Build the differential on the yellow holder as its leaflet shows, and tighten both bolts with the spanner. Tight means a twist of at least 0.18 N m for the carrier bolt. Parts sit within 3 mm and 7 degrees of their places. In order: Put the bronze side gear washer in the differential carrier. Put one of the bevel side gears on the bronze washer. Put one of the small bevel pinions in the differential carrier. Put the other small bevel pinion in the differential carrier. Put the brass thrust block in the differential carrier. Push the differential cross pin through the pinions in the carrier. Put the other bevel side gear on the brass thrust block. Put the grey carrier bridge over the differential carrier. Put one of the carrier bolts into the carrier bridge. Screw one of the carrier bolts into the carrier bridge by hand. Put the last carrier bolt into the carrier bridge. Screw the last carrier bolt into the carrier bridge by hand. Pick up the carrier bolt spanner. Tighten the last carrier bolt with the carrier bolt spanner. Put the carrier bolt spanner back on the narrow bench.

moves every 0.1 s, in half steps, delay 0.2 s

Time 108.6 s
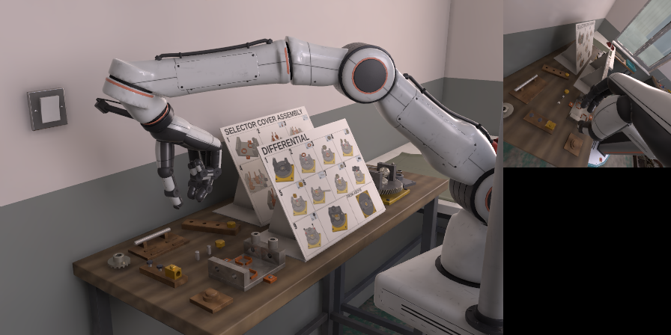C517 R462606513501600501562498578031t521540677i534593678m509592678r486557594l469555585e549534492

R493540505
hold
hold
hold
hold
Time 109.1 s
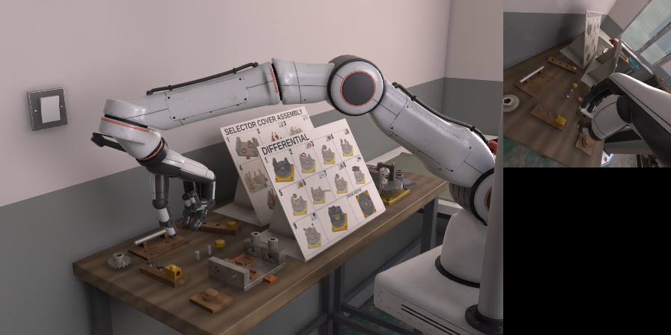C517 R460615514501600501562499578031t521540677i534593678m509592678r486557594l469555585e546538493

hold
R505498503
hold
hold
R504500500
hold
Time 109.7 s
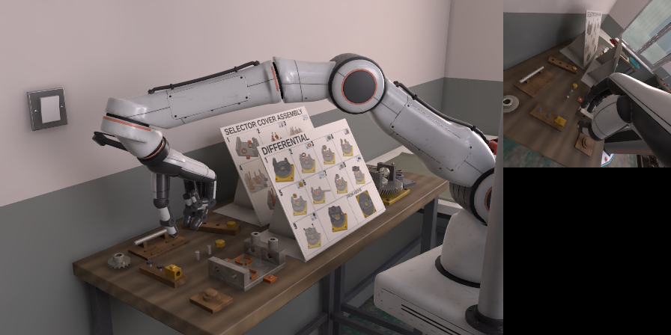C517 R461615514500600500562499578031t521540677i534593678m509592678r486557594l469555585e546537493

R503500499
R497528496
R493564496
R491566500499502502500
R493544501
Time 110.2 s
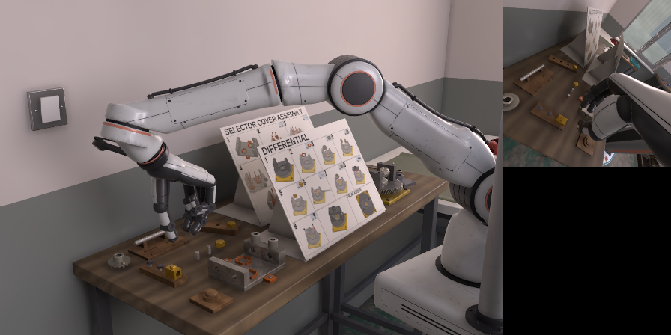C517 R460622514501600500562499578031t521540677i534593678m509592678r486557594l469555585e544540493

R497520501
hold
hold
hold
hold
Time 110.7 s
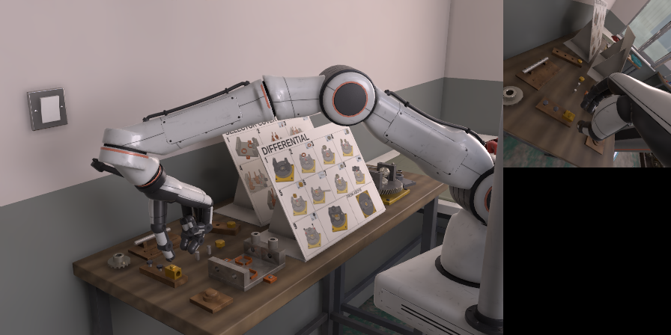C517 R458628514500600500563500578031t521540677i534593678m509592678r486557594l469555585e543543493

R494508506
R486520513
R481534519500502500500
R481542519
R486544513
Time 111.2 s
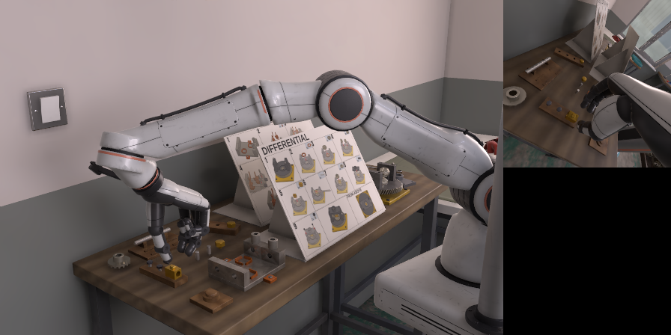C517 R455632516500600500564500577031t521540677i534593678m509592678r486557594l469555585e539548494

R497536505502500501500
R502524501
R503514499
hold
hold
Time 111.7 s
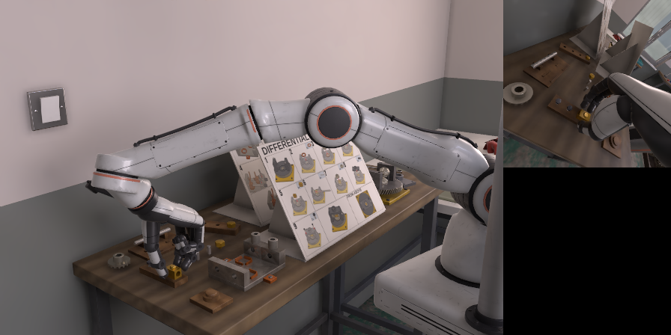C517 R453642518500600501564499577031t521540677i534593678m509592678r486557594l469555585e536553494

hold
hold
Rt500505500i500495500m500496500
Ri500490500
Rt500505500i500495500m500496500
Rt500504500i500495500m500496500
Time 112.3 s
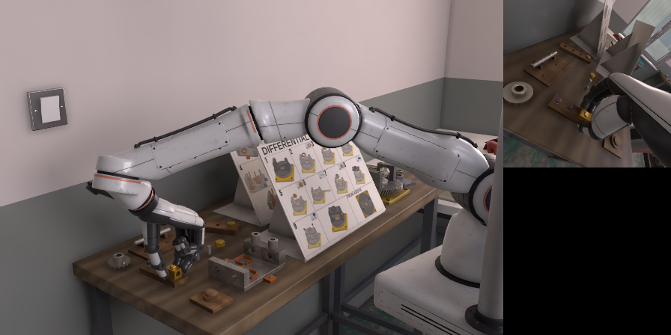C517 R453642518500600500564499577023t521544677i534588678m509589678r486557594l469555585e536553494

Rt500504500i500499500m500496500
Rt500501500m500501500
Rt501506498i499497499m500499499r500500498l501500499
Rt501512496i499494498m500496498r500500496l501501496
Rt501515495i499492497m500493497r500500496
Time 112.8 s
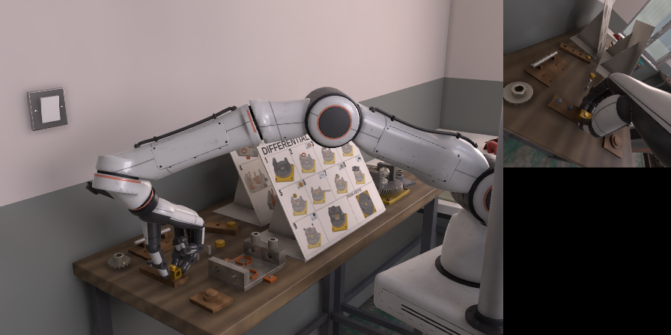C517 R453642518500600500564499577019t521546677i534585678m509587678r486557593l470555585e536553494

Rt501513496r500500496l501501496
Rt502513496i498492497r500500496l501501496
Rr500501496
Rr500501496l500501497
Ri499492498r500501496l500501497
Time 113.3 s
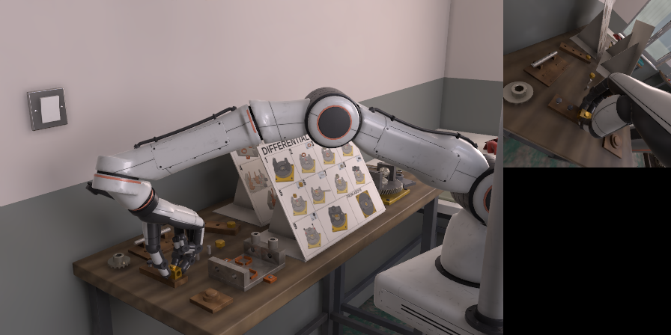C517 R453642518500600500564499577016t521548676i533585678m509586677r486557587l470557578e536553494

hold
Rr500501496l500501497
hold
hold
Rr499502499l500501499
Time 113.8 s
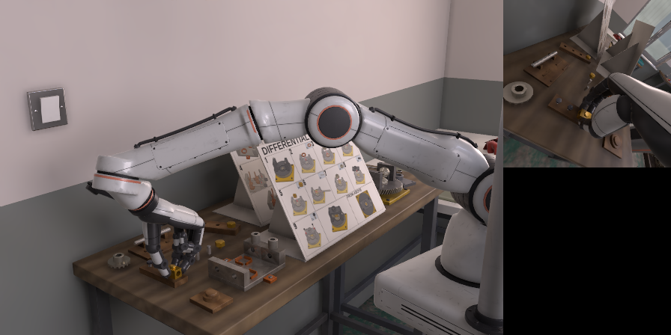C517 R453642518500600501564499577016t521548676i534585678m509586677r486559581l469559573e536553494

hold
R504496497
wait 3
R502488501
R502474501
R504452500
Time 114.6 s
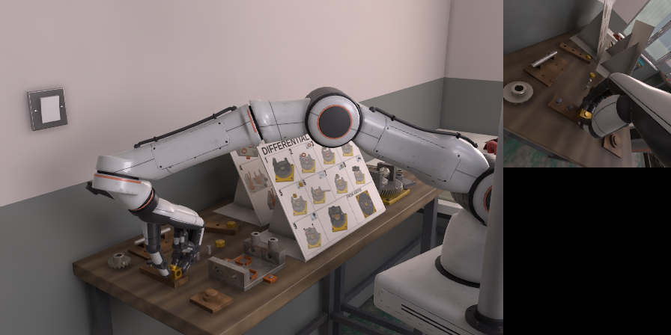C517 R453641518500600501564499577016t521548676i534585678m509586677r485560580l469560572e537553494

R508434498
R513416498
R517404498
R520394497
R523392496
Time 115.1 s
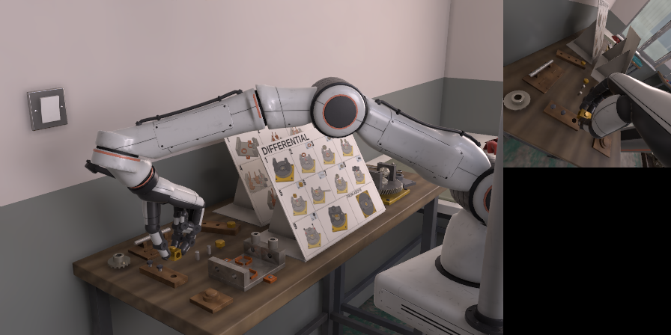C517 R455625518500600500564500577016t521548676i534585678m509586677r485560580l469560572e541545494

R523396496
R521396500
R522398514
R522408535499496497500
R519432565499488497500
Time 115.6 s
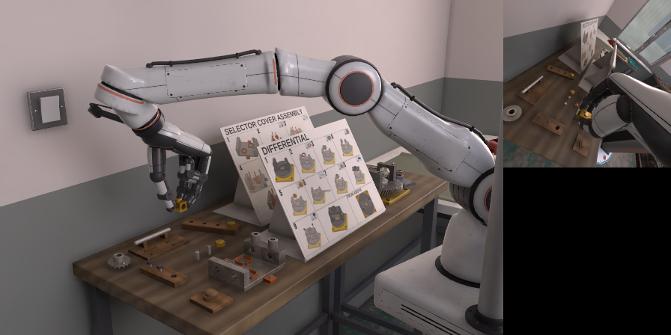C517 R460593518499600500564500577016t521548676i534585678m509586677r485560580l469560572e547537495

R517462591501484498500
R516484604500480500500
R513492605500478500500
R511496606502478501500
R511496609502476501500
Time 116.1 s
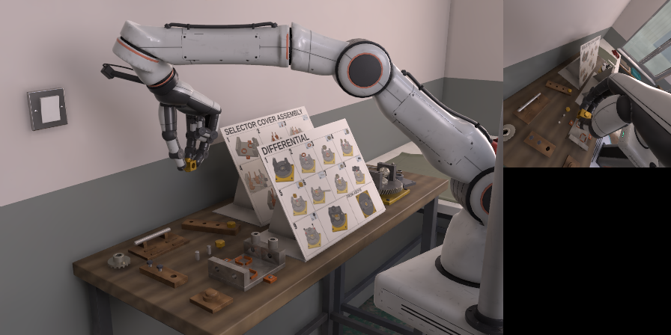C517 R464584539501600499552500585016t521548676i534585678m509586677r485560580l469560572e554529503

R519496608501476503500
R525496605503478504500
R536494601503478504500
R545494597501478503500
R552496597504478502500
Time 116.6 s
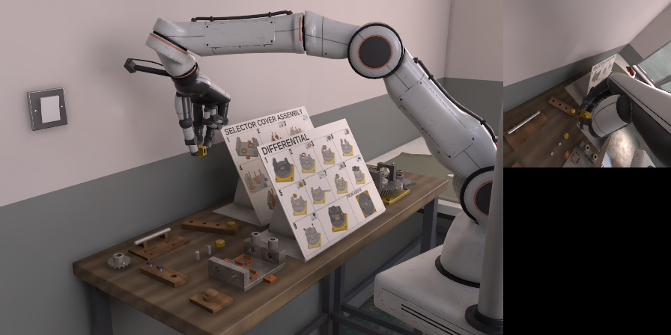C517 R468584568501600499533501595016t521548676i534585678m509586677r485560580l469560572e563522512

R554496593504480502500
R555496591501480503500
R557496592501480503500
R561496588504480502500
R569496586504480502500
